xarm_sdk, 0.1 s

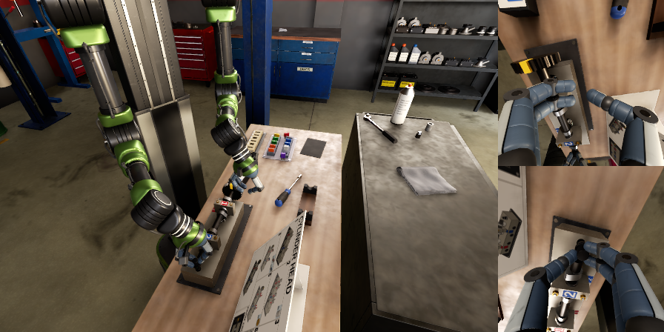R 480 -243 919, 0 -1 -100, -63 -77 1, 7, tips 0 -12 145, 12 13 147, -12 11 146. L 398 35 953, 0 0 -100, 97 26 0, 14, tips 0 16 130, 12 -16 131, -12 -14 130. Base. Camera 907 -402 1599, -59 52 -62, 68 73 -2
right.set_servo_cartesian([479.8, -243.2, 919.0, 179.6, -0.1, -39.3])
right.set_gripper_position(48)
right.move_thumb(0.0, -12.4, 145.3)
right.move_index(11.5, 12.6, 146.7)
right.move_middle(-11.5, 11.0, 146.4)
left.set_servo_cartesian([397.6, 35.0, 952.8, 180.0, 0.2, 105.0])
left.set_gripper_position(92)
left.move_thumb(0.0, 15.9, 129.8)
left.move_index(11.5, -15.5, 131.0)
left.move_middle(-11.5, -14.2, 130.2)
base.move(0.0, 0.0, 0.0)

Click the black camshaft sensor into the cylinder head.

right.set_servo_cartesian([482.0, -242.0, 918.3, 178.1, -0.5, -39.3])
right.set_gripper_position(0)
right.move_thumb(0.0, -2.5, 141.3)
right.move_index(11.5, 3.4, 142.9)
right.move_middle(-11.5, 3.8, 143.5)
left.set_servo_cartesian([397.7, 34.9, 952.8, 179.9, 0.2, 105.0])
left.set_gripper_position(91)
left.move_thumb(0.0, 15.8, 129.8)
left.move_index(11.5, -15.7, 131.1)
left.move_middle(-11.5, -13.8, 130.5)
base.move(0.2, -0.1, 0.0)
